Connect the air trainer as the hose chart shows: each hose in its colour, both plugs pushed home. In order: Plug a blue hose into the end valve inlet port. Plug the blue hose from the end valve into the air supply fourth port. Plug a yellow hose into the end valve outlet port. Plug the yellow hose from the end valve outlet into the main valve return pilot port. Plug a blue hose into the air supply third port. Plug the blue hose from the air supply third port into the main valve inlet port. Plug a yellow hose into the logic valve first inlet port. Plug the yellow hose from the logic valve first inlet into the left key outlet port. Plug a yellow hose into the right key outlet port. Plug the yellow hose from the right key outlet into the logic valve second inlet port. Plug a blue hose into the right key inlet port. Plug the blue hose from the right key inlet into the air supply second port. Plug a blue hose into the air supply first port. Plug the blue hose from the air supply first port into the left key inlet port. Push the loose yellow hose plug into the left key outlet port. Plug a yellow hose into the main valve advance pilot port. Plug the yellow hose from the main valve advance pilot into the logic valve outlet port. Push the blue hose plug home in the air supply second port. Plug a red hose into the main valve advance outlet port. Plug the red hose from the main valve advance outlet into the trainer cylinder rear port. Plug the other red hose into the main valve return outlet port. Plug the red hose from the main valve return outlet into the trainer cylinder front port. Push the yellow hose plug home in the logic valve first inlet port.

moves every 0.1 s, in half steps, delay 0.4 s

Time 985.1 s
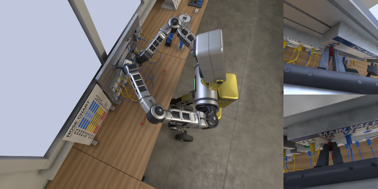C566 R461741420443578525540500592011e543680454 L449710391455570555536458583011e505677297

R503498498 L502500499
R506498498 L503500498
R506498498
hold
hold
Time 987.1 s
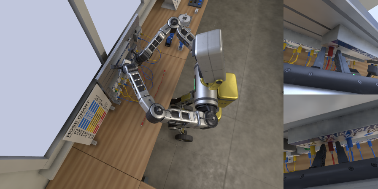C566 R460741421442578525540500592026e543680454 L448710392455570555537458583027e505677297

R580486473500534500500 L535530409489468496500e524462443
R587498472502538499500 L531550404489466496500
R591506474502540499500 L531558404486464496500
R589520484500538500500 L531562410486464496500
R584536497500538500500 L530566412486464496500
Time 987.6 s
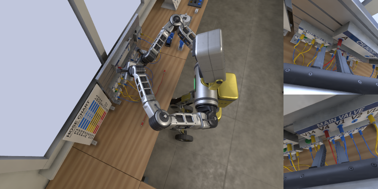C566 R474733416446577534554500584026e545676454 L456706377447573543522462590027e508668287

R572554514502540499500e480514485 L528572417486462496500
R559566527502540499500 L527574418486462496500
R550572537499538498500 L527578421486464496500
R546574543499538498500 L527580425488464497500e492512503
R550570544502538499500 L527582428488464497500e487516510
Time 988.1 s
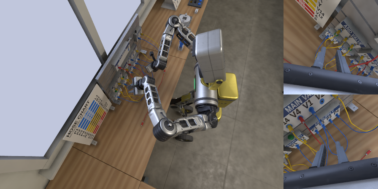C566 R497739412462577551580501560026e541673449 L465722351440578515489473596027e513664275

R559562543500538500500 L527584428486464496500e483526514
R571554538500538500500 L527586431486464496500e480534516
R577548536500538500500 L528588435488464497500e478540517
R578546531500538500500 L525588437488464497500e474558513
R574548526500538500500 L523588441488464497500e474576505
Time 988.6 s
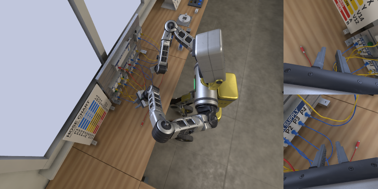C566 R512758423483577562596500527026e538683451 L472744330442580485456485588027e511667274

R558554518502534499500 L520588451489468496500e477586503
R538554513500528497500 L517580464490472497500e482584504
R521542507500520500500 L511558479493478498500
R508528501500512500500 L507536489494486499500
R502514499 L502516496497494500500
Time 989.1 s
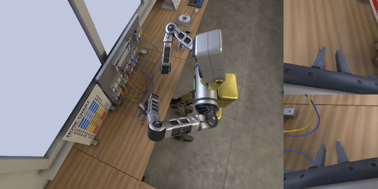C566 R532772432506577564600500491026e543693457 L479769313455578458428496569027e505682277

R500504500498502501500
R500500500
R500500500500500500500
L500500500
R499508498500494500500 L501508502
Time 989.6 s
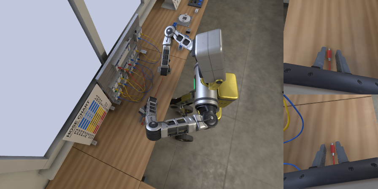C566 R536780433515576563597499478026e542700458 L481780309463576447419500558027e502695279

R498516497500490500500 L500516503
R498526497500486500500 L500528503
R498534497500484500500 L500534503
R498530497500488500500 L500530503
R499522498 L498522501
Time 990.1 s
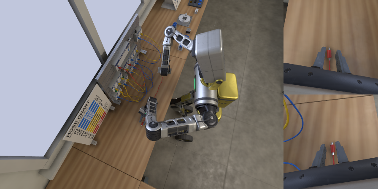C566 R536781433513577563598500480026e542700458 L482781309463577448419500559027e502696279

L500512500e501516492
hold
R500502500
hold
R500502500500500500474 L500502500500500500473
